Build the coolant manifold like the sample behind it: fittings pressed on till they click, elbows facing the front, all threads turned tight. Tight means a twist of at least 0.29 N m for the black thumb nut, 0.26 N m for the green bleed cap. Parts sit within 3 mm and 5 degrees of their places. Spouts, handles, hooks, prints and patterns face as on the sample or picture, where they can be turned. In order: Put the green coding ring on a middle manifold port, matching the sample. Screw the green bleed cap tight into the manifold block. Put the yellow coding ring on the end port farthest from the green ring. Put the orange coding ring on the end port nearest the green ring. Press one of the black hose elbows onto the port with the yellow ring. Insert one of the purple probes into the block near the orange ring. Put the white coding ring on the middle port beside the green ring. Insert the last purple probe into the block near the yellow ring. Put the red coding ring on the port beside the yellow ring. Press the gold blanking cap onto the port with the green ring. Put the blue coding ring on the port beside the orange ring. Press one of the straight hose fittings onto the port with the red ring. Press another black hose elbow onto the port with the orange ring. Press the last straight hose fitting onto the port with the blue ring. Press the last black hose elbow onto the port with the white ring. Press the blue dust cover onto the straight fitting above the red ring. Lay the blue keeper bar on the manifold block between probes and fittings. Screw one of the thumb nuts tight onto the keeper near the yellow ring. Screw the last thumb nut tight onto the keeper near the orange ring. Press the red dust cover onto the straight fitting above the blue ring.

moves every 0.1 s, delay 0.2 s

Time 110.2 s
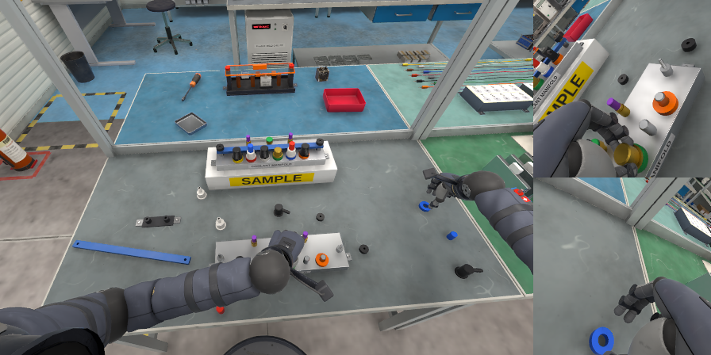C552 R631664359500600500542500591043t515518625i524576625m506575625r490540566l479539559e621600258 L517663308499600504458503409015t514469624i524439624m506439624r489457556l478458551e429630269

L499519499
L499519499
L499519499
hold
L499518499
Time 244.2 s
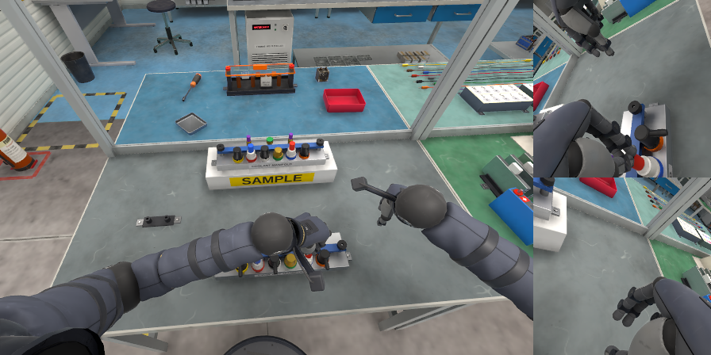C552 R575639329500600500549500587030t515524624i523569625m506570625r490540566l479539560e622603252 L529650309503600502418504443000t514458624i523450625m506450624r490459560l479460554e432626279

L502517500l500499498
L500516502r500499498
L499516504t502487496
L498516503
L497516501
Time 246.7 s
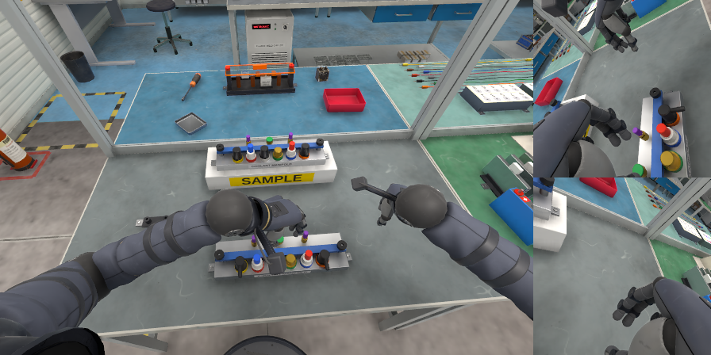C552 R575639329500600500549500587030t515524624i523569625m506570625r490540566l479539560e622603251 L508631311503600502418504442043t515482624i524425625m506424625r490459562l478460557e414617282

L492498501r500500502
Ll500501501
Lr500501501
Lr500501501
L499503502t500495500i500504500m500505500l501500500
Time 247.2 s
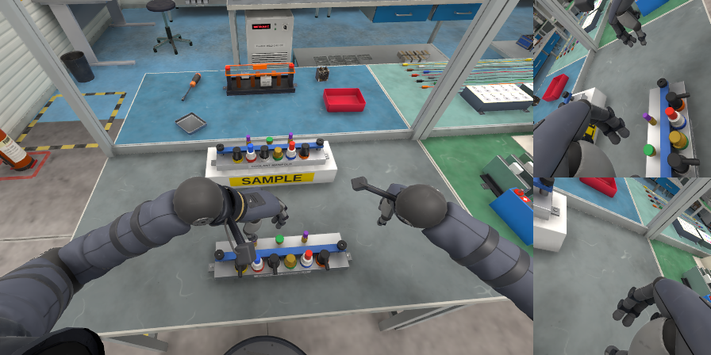C552 R575639329500600500549500587030t515524624i523569625m506570625r490540566l479539560e621603252 L501628312503600502418503442045t515483624i523423625m506423625r490459565l478461559e409615282

L496510504
L493519507t500495500i500504500
L490527511t500496500i500504500m500505500
L487531513t500497500i500504500m500505500
L487532514t500496500i500504500
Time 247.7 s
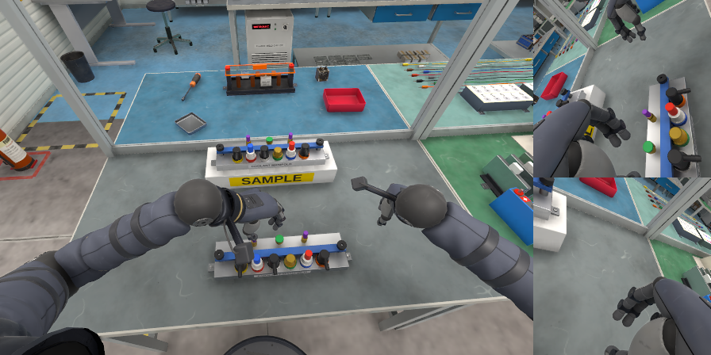C552 R575639329500600500549500587030t515524624i523569625m506570625r490540566l479539560e621603252 L499634314503600502418503442036t515478624i523427625m506428625r490460566l479461559e405615278

L489529512t500496500i500504500m500505500
L491523509t500496500i500504500m500505500
L494514505t500496500i500504500m500505500
L498506502t500496500i500504500m500505500
Lt500496500i500504500m500505500
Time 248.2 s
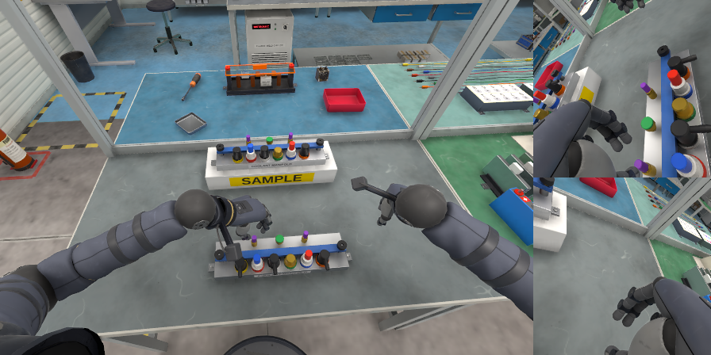C552 R575639329500600500549500587030t515524624i523569625m506570625r490540566l479539560e621603252 L493649321503600502418503442023t515473624i523434625m506436625r490460566l479461559e400614273

Lt500496500i500504500m500505500
Lt500496500i500504500m500505500
Lt500496500i500504500m500505500
Lt499496500i500504500m500505500
Lt499496500i500504500m500505500
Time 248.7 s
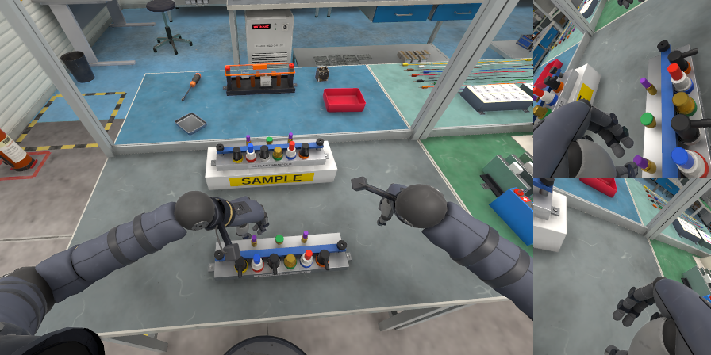C552 R575639329500600500549500587030t515524624i523569625m506570625r490540566l479539560e621603252 L493650321503600502418503442010t516467624i523440625m506444625r490460566l479461559e400614272

Lt500495500i500504500
Lt500495500i500505500
Lt500495500i500505500
Lt500498500i500502500m500501500
Lt500495498i500502499m500503499r500500499
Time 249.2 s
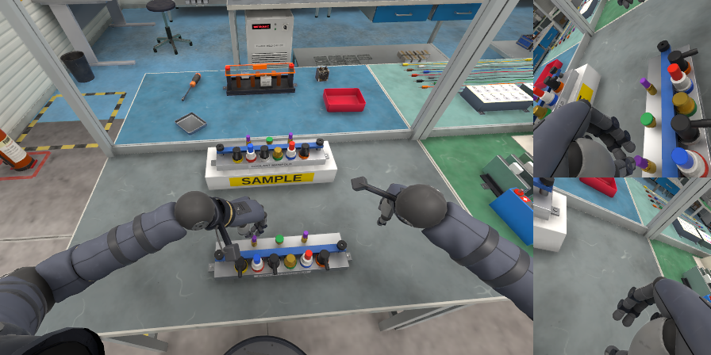C552 R575639329500600500549500587030t515524624i523569625m506570625r490540566l479539560e621603252 L493650321503600502418503442000t515461624i523445625m506449625r490460566l479461559e400614272

Lt501490496i499504498m499505497r500500497l500500498
Lt501489496i499505498m499505497
Lt500497499i500501500m500502499r500500497l501500497
L500505500r500500497
L501511500l500500498
L502512500r500499498l500499498
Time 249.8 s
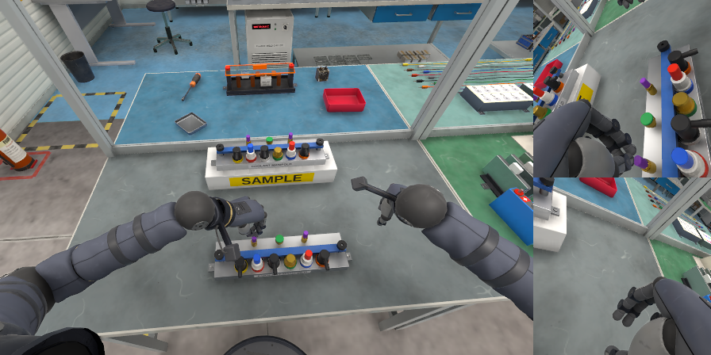C552 R575639329500600500549500587030t515524624i523569625m506570625r490540566l479539560e621603252 L493650321503600502418503442000t515458624i524448625m506450625r490460563l479461557e400614272

L501509500
L500507500
L500506500
L499509499t500494498i499502499m499504499l500500501
L498511499t501493498
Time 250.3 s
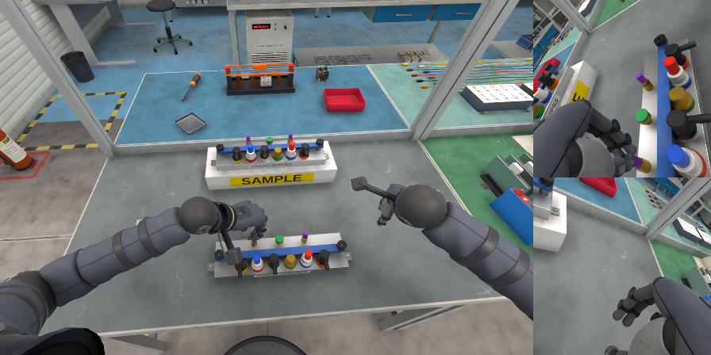C552 R575639329500600500549500587030t515524624i523569625m506570625r490540566l479539560e621603252 L493655321503600502418504442000t515459624i524449625m506451625r490459561l479460554e401615271

L497512499i499502499m500504499l500500499
Lt501491497i500502499r500499499
Lt501490497i499503499m500504499r500499498
Lt501489497r500499498l500499498
Li499504499r499499497
L498510499
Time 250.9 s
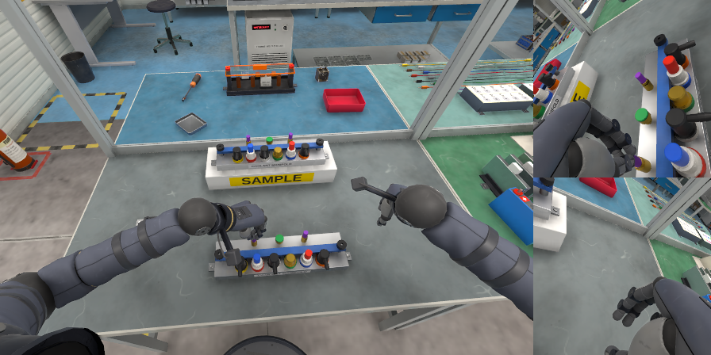C552 R575639329500600500549500587030t515524624i523569625m506570625r490540566l479539560e621603252 L493655322503600503418504442000t515459624i523449625m506452624r490458559l479460554e400615271

L498507500
L499503500
L499499499t501489496r500499499l500500499
L499492499m499505498
L499484500t500490496m499503498
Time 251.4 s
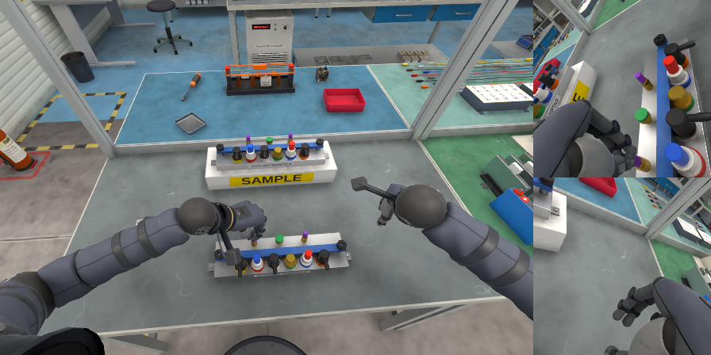C552 R575639329500600500549500587030t515524624i523569625m506570625r490540566l479539560e621603252 L493655321503600502418503442000t516458624i523449625m506452625r490458557l478459552e400615271

L500485500
hold
Lt501489496
hold
hold
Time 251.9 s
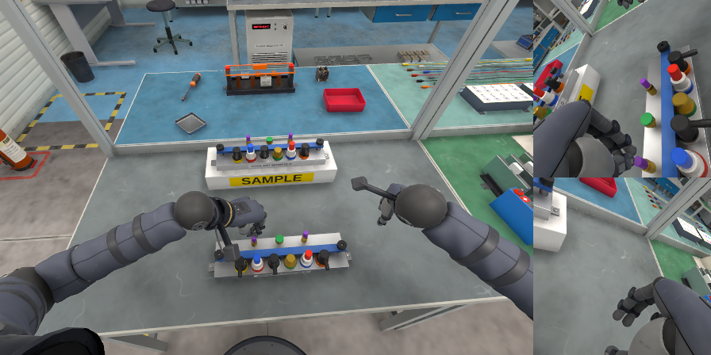C552 R575639329500600500549500587030t515524624i523569625m506570625r490540566l479539560e621603252 L493650321503600502418503442000t515457624i523449625m506451625r490457556l478459551e400614272

L506500500t500495498i500502499m500502499r500499499l500499499
L516499501t500497499i500501499m500501499r500500501l501500501
L527498503r500501502l501501502
L536498503r500502503l501501503
L542498504r500501503
L544498504r500501502l500501502
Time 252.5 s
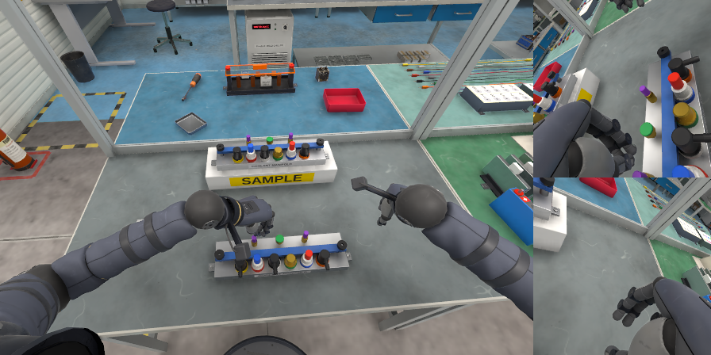C552 R575639329500600500549500587030t515524624i523569625m506570625r490540566l479539560e622603252 L501649322503600502418503442000t515458624i524449625m506450625r490457558l478459552e410619277

L543498503
L540498503
L531501502
L521504502
L511504501
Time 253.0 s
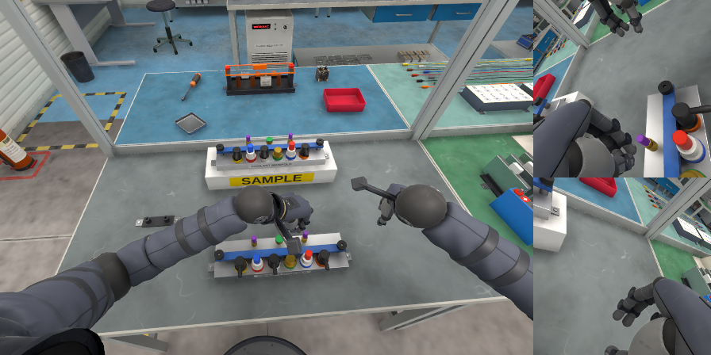C552 R575639329500600500549500587030t515524624i523569625m506570625r490540566l479539560e621603252 L524649324502600502418503442000t515458624i524448625m506450625r490459560l478460555e431623284

hold
hold
hold
L500507501
L501513501
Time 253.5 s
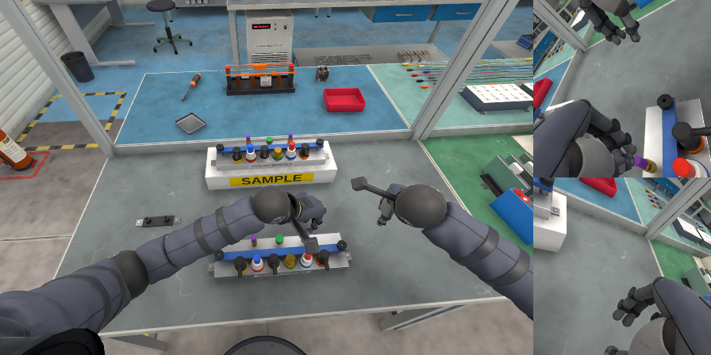C552 R575639329500600500549500587030t515524624i523569625m506570625r490540566l479539560e621603252 L528650324502600502418503442000t515458624i524448625m506450625r490459560l478460555e434624284

L501513501
L500508500
L499508499
L499508499m500504500
L499512499t500493498i499503499m500505499
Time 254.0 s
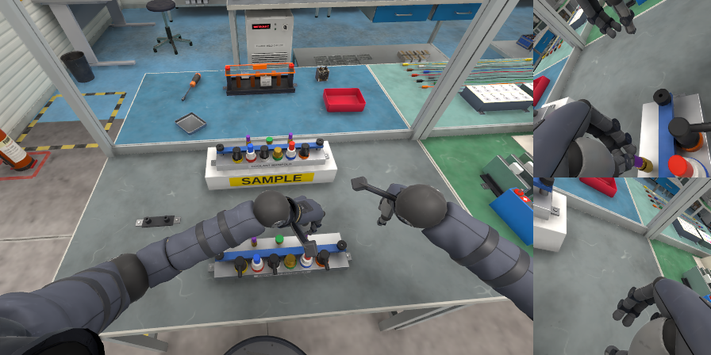C552 R575639329500600500549500587030t515524624i523569625m506570625r490540566l479539560e621603252 L529655325503600502418503442000t515458624i524448625m506450625r490459560l478460555e434624282

L499514499
L498515499t500491497
Lt501490497i499503499m500503499r500500499l501499499
Lt501489496m500504499r500499498l501499498
hold
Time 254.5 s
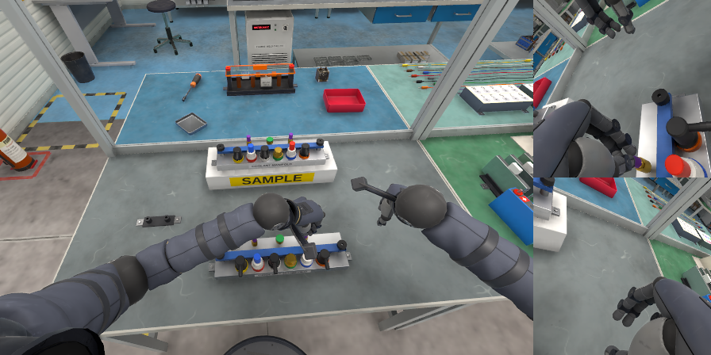C552 R575639329500600500549500587030t515524624i523569625m506570625r490540566l479539560e622603252 L529655325504600503418505442000t516459624i523449625m506453624r490458559l479459553e434625283

L499514499t501488496i499504499r500499498l500499498
L499511499
L499507499r500499498
L499503499
L499498499
L499490499l500500499
L499483500t500492498i499503499m499501499l501500500
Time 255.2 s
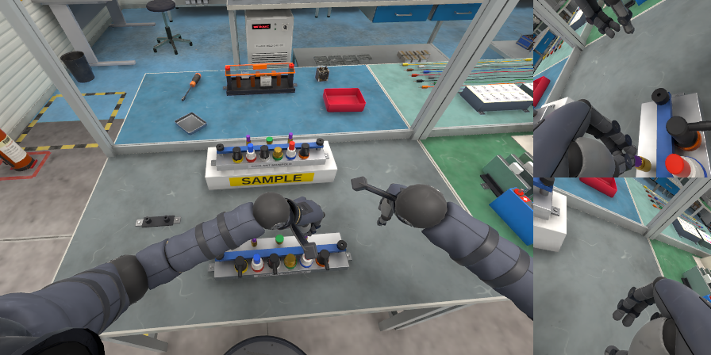C552 R575639329500600500549500587030t515524624i523569625m506570625r490540566l479539560e621603251 L528655324502600502418503442000t516458624i524449625m507453625r490457556l478458552e434625282

L500487500r500501501l501500501
Li499503499r500501502l501501502
Lt500493497r500501502l500501502
Lm500502498
Lt500493497r500500501
Lt500492497r500500499l500499499
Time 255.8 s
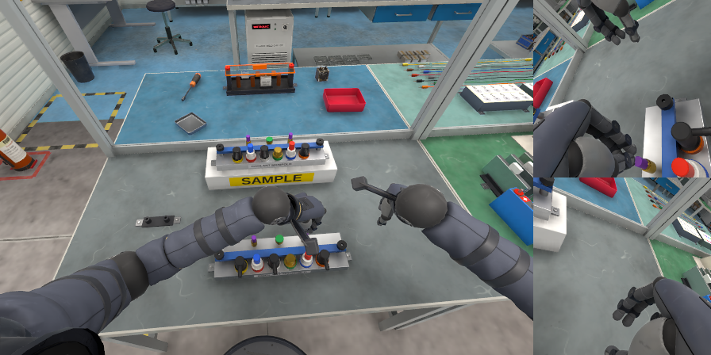C552 R575639329500600500549500587030t515524624i523569625m506570625r490540566l479539560e621603252 L528650324503600502418503442000t516457624i524449626m506451625r490458559l478460553e434624284

Lt499496499i500502499m500501500
L500494500t499499500i500499500m500498501r499500500l501500500
L500484500t499510501i501489501m500488502r500501503l501502502
L495474499t499521500i501479501m501481500r500501504l500501503
L486469497t499524500i501475501m500479500r500503504l500501506
L474469496i499484499m500482499r500502504
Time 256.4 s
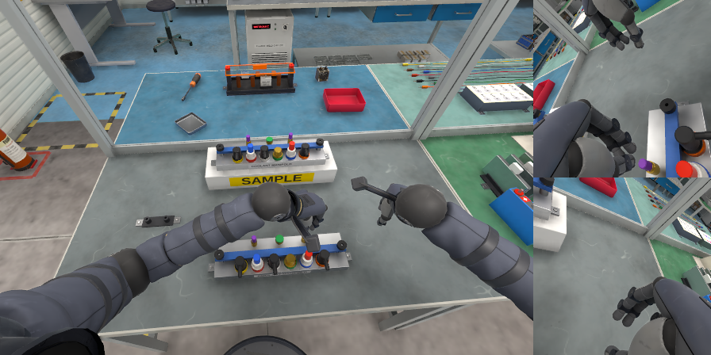C552 R575639329500600500549500587030t515524624i523569625m506570625r490540566l479539560e621603251 L528644324503600502418503442011t515466625i524439626m506441626r490459560l479460554e434622286

L462474494499500501500
L456479493499500502500m500495500r500500502
L457481493499500502500r500499501
L464484494r500499501
L473488496499500501500r500499501
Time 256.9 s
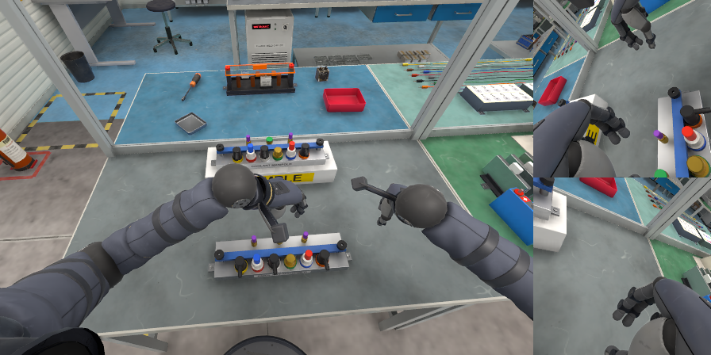C552 R575639329500600500549500587030t515524624i523569625m506570625r490540566l479539560e622603252 L508629321501600501419502442045t515483625i524423625m507423625r490461565l478461559e419618286

L484492497
L493497499499500501500
hold
hold
hold
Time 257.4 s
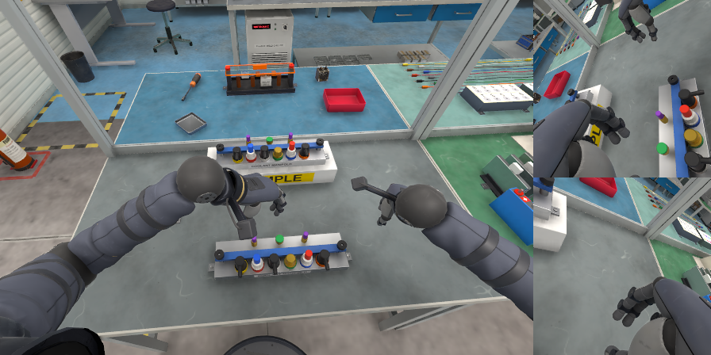C552 R575639329500600500549500587030t515524624i523569625m506570625r490540566l479539560e621603252 L500626319500600500419500442045t515483625i524423625m507423625r490460566l478461559e412615285

hold
hold
hold
hold
hold
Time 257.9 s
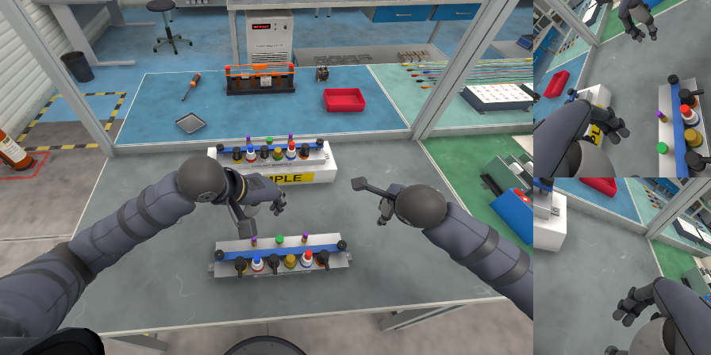C552 R575639329500600500549500587030t515524624i523569625m506570625r490540566l479539560e621603252 L500626319500600500419500442045t515483625i524423625m507423625r490460566l478461559e413615285

hold
hold
hold
hold
hold
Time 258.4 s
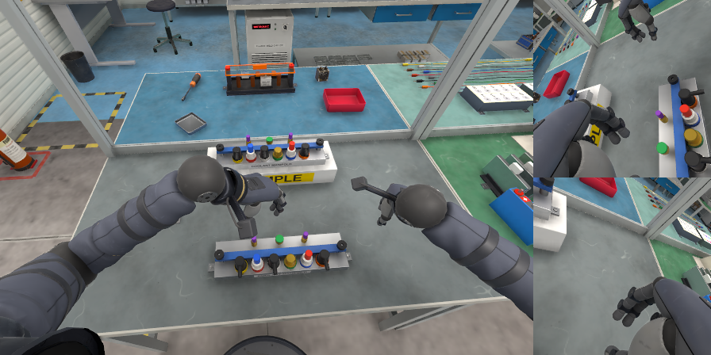C552 R575639329500600500549500587030t515524624i523569625m506570625r490540566l479539560e621603252 L500626319500600500419500442045t515483625i524423625m507423625r490460566l478461559e412615285

done
